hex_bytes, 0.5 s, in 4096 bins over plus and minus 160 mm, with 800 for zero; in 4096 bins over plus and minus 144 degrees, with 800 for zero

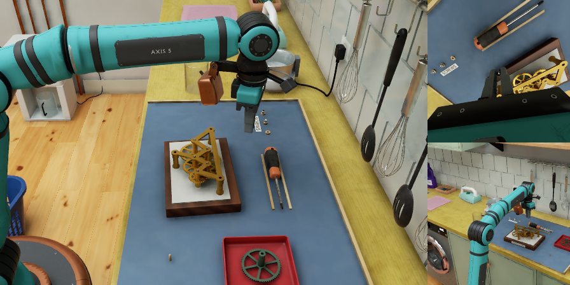R 89 558 801, 0 100 1, -27 1 -96, 10. Camera 694, 0 61 80, 100 -1 0

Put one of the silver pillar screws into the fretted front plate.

6E6DA383A7FD8007F8EF0
